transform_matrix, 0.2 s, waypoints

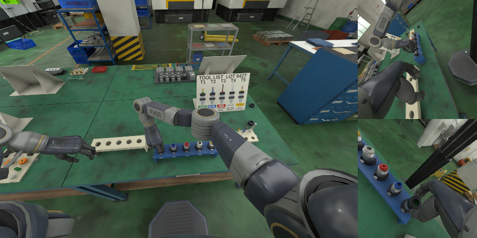R 427 73 152, 0 0 -100, -95 -32 0, 34, tips 15 21 124, 23 71 125, 6 70 125, -10 43 56, -22 42 51. L 341 374 253, 0 0 -100, -25 97 0, 40, tips 15 -19 124, 24 -74 125, 7 -74 125, -10 -40 66, -21 -39 60. Base. Camera 111 -4 741, 64 -6 -77, -9 -100 0
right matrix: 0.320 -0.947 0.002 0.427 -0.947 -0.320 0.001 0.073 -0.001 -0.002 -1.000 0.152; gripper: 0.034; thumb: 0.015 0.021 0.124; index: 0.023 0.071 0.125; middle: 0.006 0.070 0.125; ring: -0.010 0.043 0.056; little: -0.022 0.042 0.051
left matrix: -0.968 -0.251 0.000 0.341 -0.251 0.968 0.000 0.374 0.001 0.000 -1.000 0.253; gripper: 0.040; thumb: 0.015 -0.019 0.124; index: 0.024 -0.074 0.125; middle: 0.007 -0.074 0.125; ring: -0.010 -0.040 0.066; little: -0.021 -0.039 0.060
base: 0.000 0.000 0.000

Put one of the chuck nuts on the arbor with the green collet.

right matrix: 0.320 -0.947 0.003 0.427 -0.947 -0.320 0.002 0.073 -0.001 -0.004 -1.000 0.146; gripper: 0.019; thumb: 0.017 0.046 0.117; index: 0.022 0.058 0.122; middle: 0.006 0.060 0.122; little: -0.021 0.041 0.051
left matrix: -0.968 -0.251 0.000 0.341 -0.251 0.968 0.000 0.374 0.000 0.000 -1.000 0.253; ring: -0.010 -0.041 0.066; little: -0.021 -0.039 0.059
